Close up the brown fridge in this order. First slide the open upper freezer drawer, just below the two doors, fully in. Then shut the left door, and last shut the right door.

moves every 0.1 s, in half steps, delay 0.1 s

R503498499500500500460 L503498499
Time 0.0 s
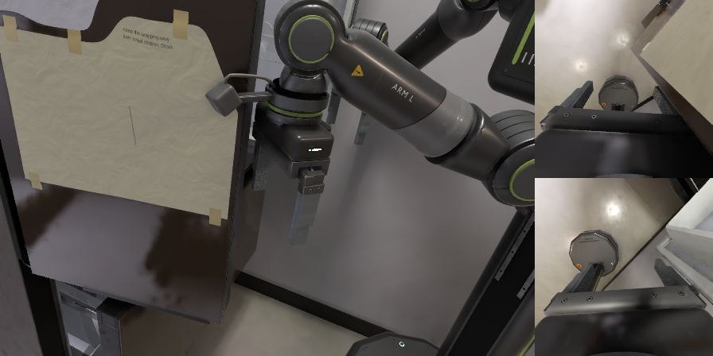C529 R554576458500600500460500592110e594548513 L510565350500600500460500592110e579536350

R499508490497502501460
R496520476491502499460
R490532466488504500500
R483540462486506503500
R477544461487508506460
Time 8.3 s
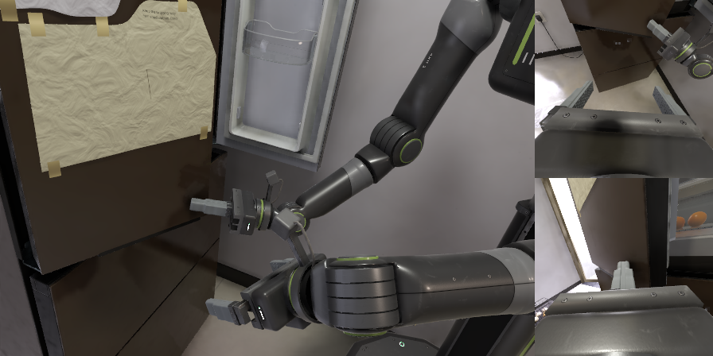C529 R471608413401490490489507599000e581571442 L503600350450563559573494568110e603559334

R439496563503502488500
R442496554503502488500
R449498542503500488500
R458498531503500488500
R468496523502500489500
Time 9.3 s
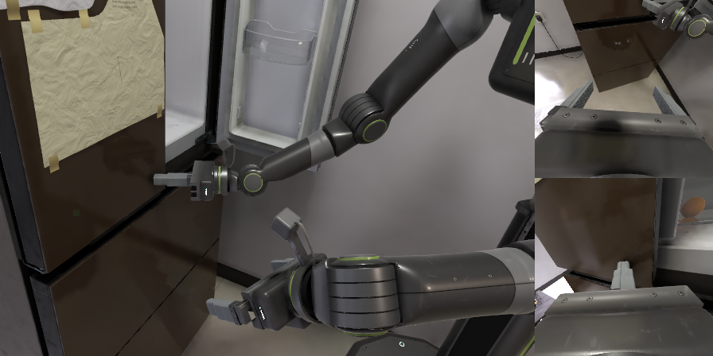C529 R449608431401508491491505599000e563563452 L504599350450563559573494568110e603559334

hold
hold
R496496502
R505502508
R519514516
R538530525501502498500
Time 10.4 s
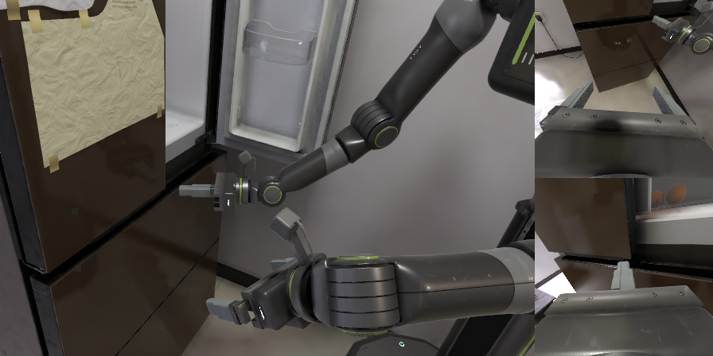C529 R463620440401510495495506600000e574568456 L503599350450563559573494568110e603559334

R585550544499506497500
R586546547498506499500
R588544548500508500500
R589540549500508500500
R590536552498508499500
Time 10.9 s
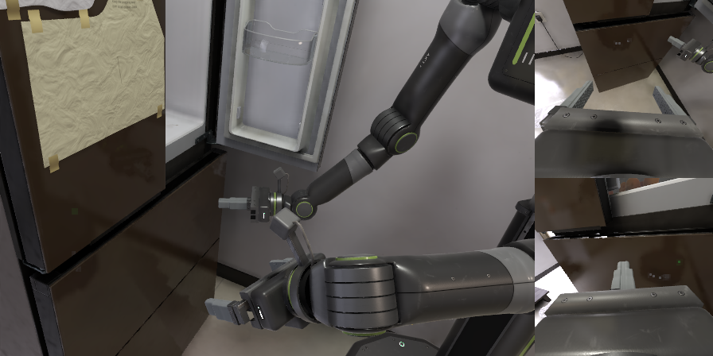C529 R487635454401512501502506600000e588572461 L503599350450563559573494568110e602559334

R588530555500508500500
R589524558500508500500
R589520561500508500500
R586512566501508503500 L505498499
R584506569502508504500
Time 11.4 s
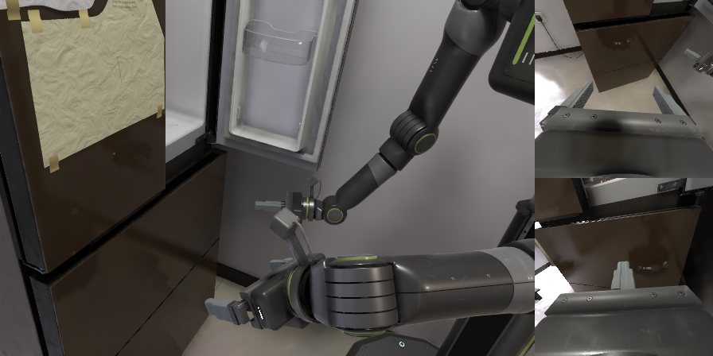C529 R511643470401512508509507599000e603573468 L503600350450563559573494568110e602558334

R582496573503506507500
R576486576504506509500
R570476577504506509500
R566464580504506512500
R560454576505504515500
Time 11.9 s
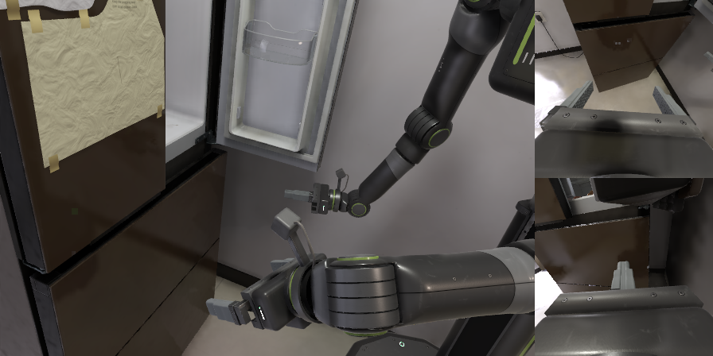C529 R532642491401506515515505599000e614571477 L503600350450563559573494568110e602559334

R550448568504502516500
R540442557506498517500
R532436545505496519500
R523432532504494521500
R516432516504492521500
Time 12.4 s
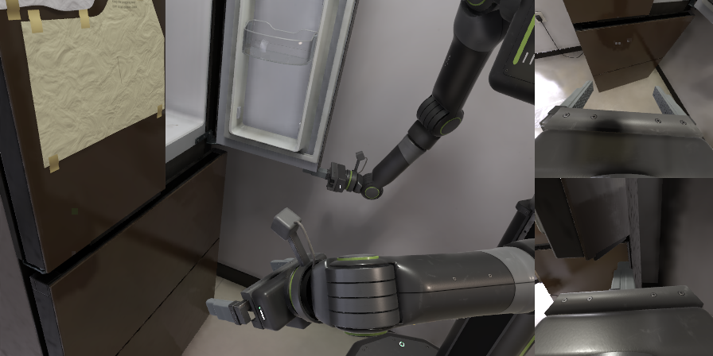C529 R545627509402490515515503599000e625565488 L503599350450563559573494568110e602559334

R508436498505488519500
R500440484503486518500
R494450471502486515500
R491464457502486513500
R486476450502486508500
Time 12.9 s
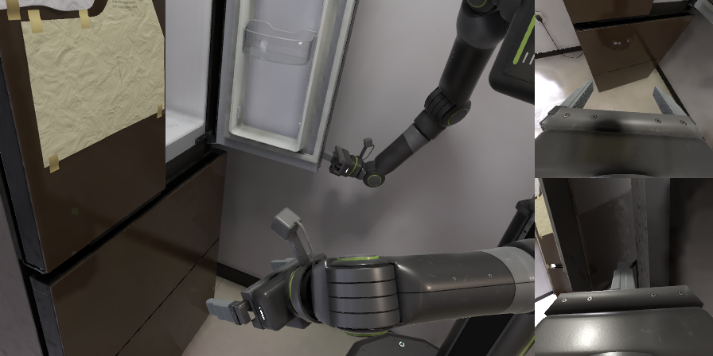C529 R546611508404473504503502600000e630561495 L503599350450563559573494568110e602558334

R485488447502486504500
R482496438503486499500
R473498425501486498500
R463498417501486498500
R454498417502486497500
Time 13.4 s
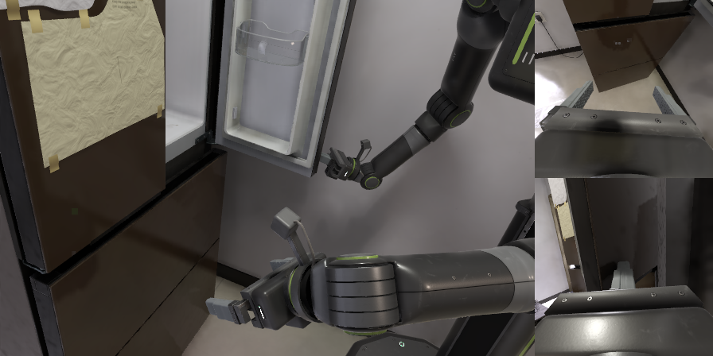C529 R540608492405471491490501599000e631562492 L503599351450563559573494568110e602558334

R448498420502488497500
R441498423502488497500 L502498501
R435498426503490495500
R428498433501492494500
R424498440501492494500
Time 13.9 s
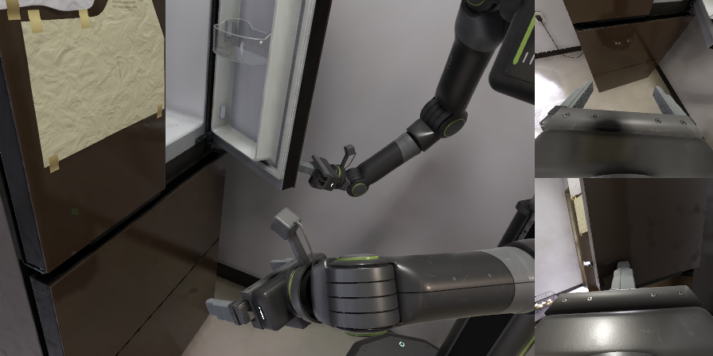C529 R525608470406474479479499598000e625567485 L503600350450563559573494568110e602558334

R421498445501492494500
R417498452502494492500
R414498460503496490500
R414498469503496490500
R412496475503496490500
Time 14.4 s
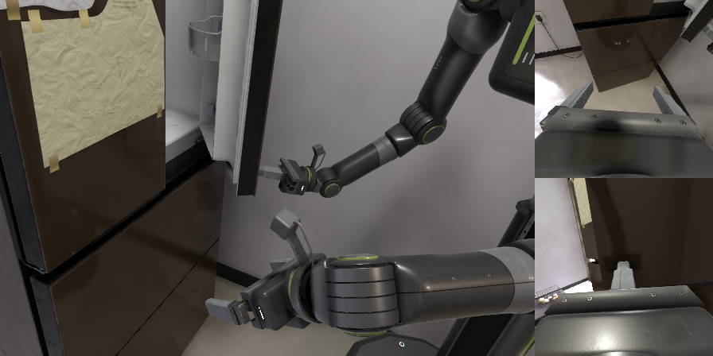C529 R501608455405481473473499596000e609571479 L503600350450563559573494568110e602559334

R410496483503500490500
R408496489503502490500
R412496496502502489500
R420496501503502488500
R431498505504504489500
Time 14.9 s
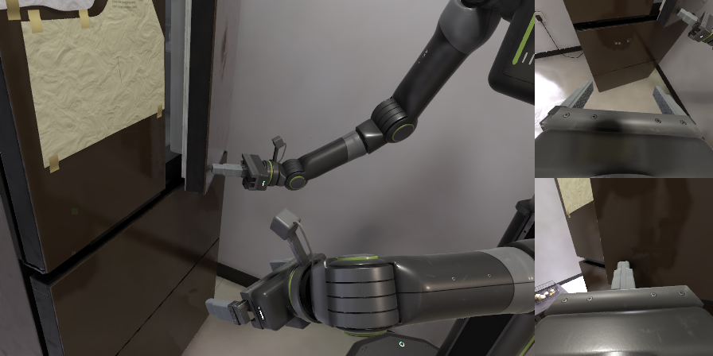C529 R473608451404492472472499596000e584569474 L503600350450563559573494568110e602559334

R443498510503504490500
R454498510502504492500
R468496506502502492500
R478496505501502494500
R484496507502502497500
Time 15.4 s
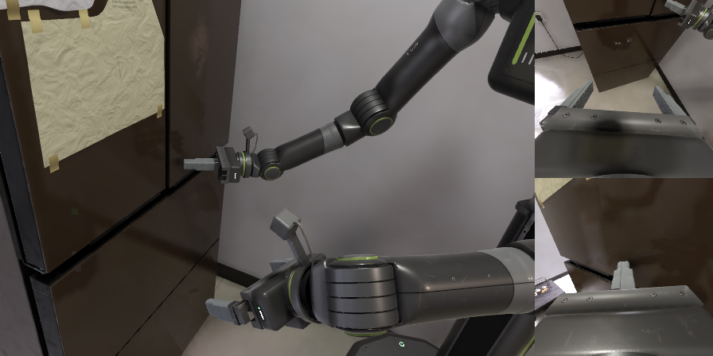C529 R460608453403501475475499597000e574566472 L503600350450563559573494568110e603559334

R491498504
hold
hold
hold
R514498497
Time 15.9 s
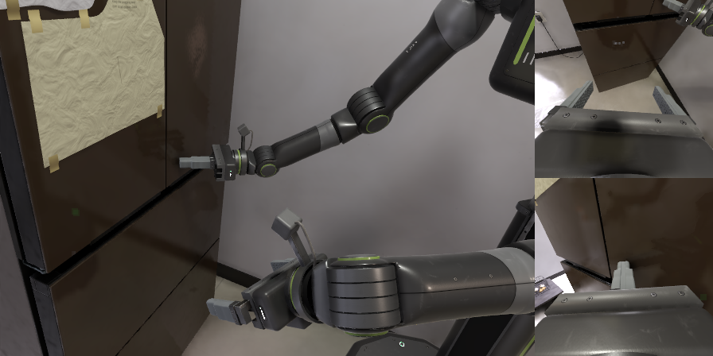C529 R458608454403502475475498597000e571565472 L503599350450563559573494568110e603559334

R532502494499498502540
R552504491498496503540
R566502491498496503540
R574500489498496503540
R575500487498496503540
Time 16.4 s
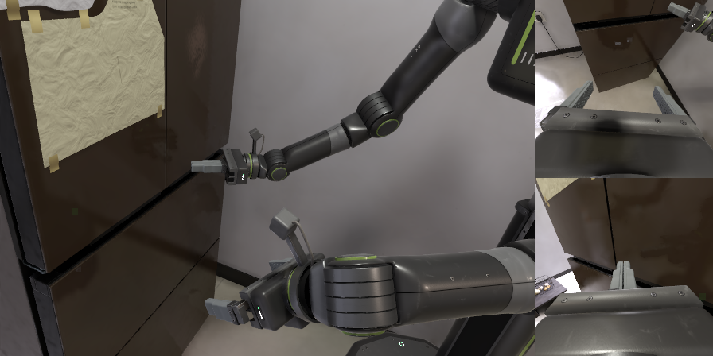C529 R467609452404501473473499596007e582568475 L503600351450563559573494568110e603559334

R573502488500496504540
R567502489500496504540
R557498490499496502540
R545496492499498502540
R526498495499498502531
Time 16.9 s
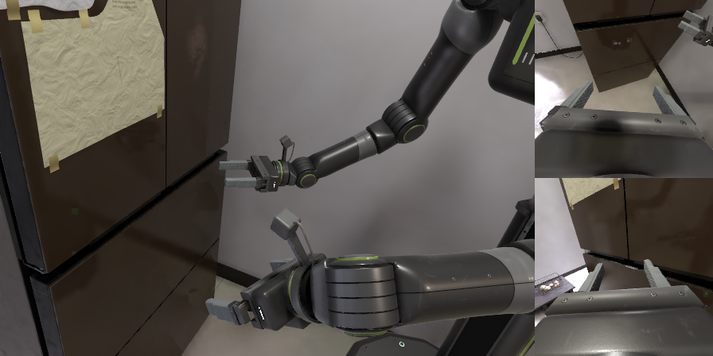C529 R486610450405498470470500595079e599571478 L503600350450563559573494568110e602559334

hold
hold
hold
hold
R503496499
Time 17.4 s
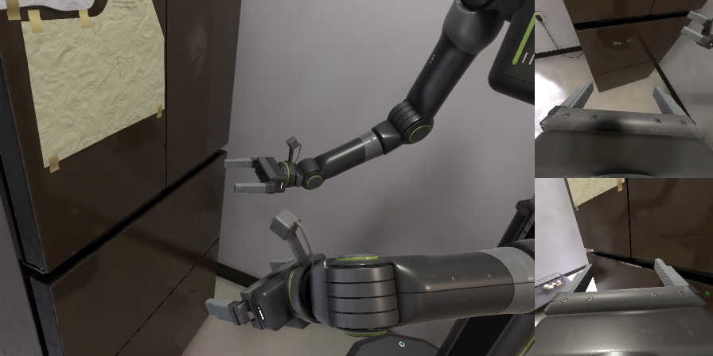C529 R489610449405498469469500595110e602571478 L503600350450563559573494568110e602559334

hold
hold
hold
hold
hold
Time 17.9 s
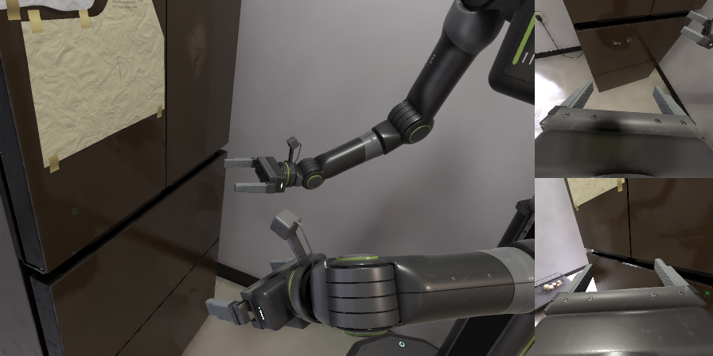C529 R489610449405498469469500595110e602571478 L503600350450563559573494568110e602559334

hold
hold
hold
hold
hold
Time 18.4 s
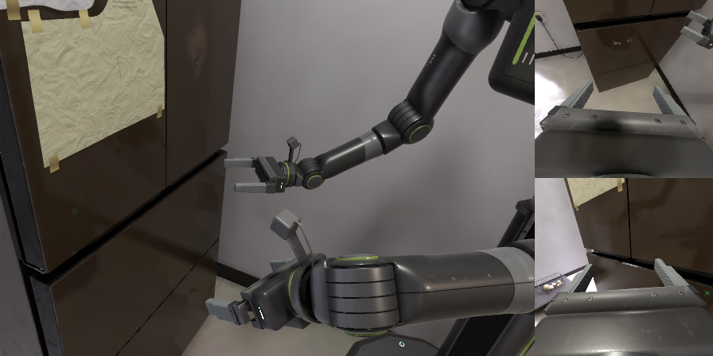C529 R489610449405498469469500595110e602571478 L503600350450563559573494568110e602559334

done
